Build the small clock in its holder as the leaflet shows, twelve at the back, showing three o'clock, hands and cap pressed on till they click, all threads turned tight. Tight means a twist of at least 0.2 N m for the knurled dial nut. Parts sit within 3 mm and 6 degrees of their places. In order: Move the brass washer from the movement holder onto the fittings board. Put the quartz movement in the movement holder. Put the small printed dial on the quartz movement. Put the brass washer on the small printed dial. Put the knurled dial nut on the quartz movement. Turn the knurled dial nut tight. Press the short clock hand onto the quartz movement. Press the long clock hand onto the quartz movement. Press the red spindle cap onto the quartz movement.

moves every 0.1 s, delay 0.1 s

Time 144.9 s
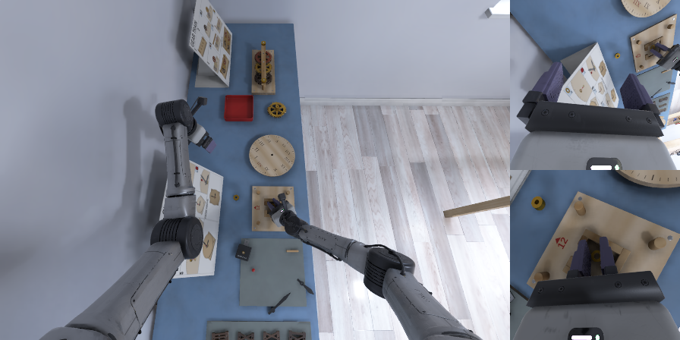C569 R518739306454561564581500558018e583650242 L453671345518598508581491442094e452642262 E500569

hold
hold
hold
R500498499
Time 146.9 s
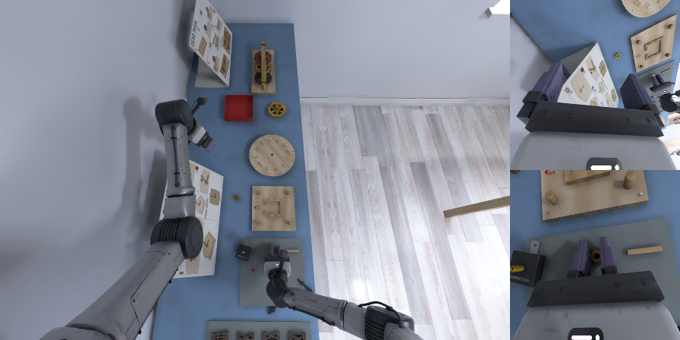C569 R520740259500561579600500500018e580657209 L453671345517598508581491442094e452642262 E500569

R499500500500500500513
hold
R500500500
hold
hold
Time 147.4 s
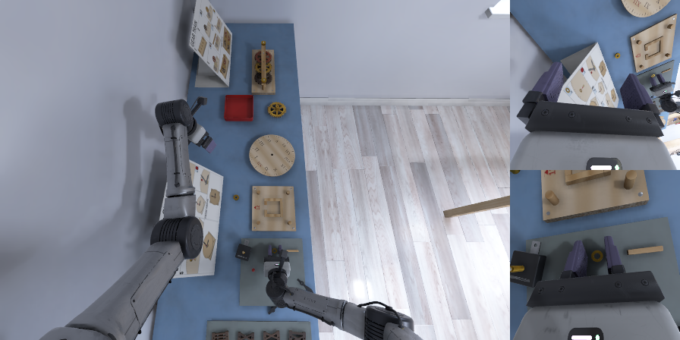C569 R520740259500561579600500500031e580657208 L453671345518598508581491442094e452642262 E500569

hold
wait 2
R497495500
R493489500499502500540e501500502
R485479500498504500540
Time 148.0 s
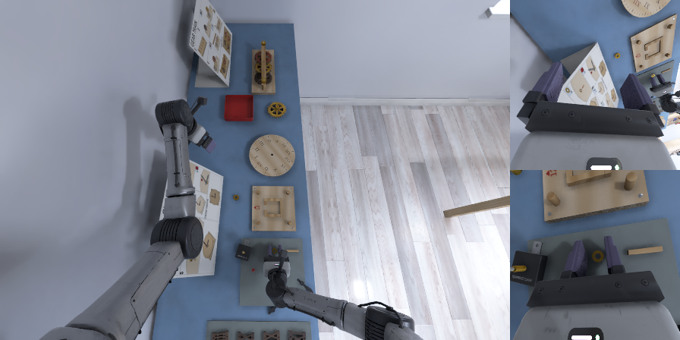C569 R519738259500561579600500500031e580657208 L453671345518598508581491442094e452642262 E500569

R478470500497506500540
R471463499496507501540
R466462499495509501540
R461471500495510500535
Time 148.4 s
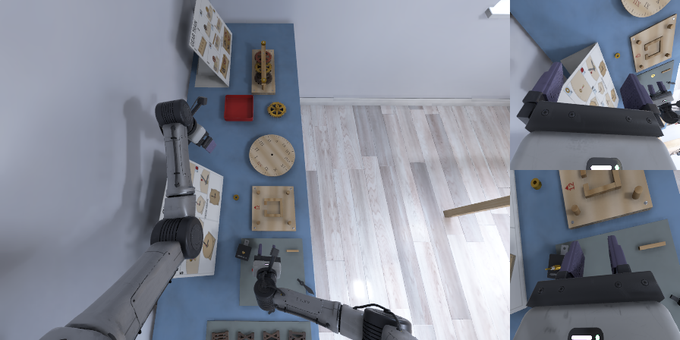C569 R510725259506565576600501491045e578658207 L453671345518598508581491442094e452642262 E500569

R457483500494511500500
R460496499495510501500
R468506498496509501500
R480509499497506501500
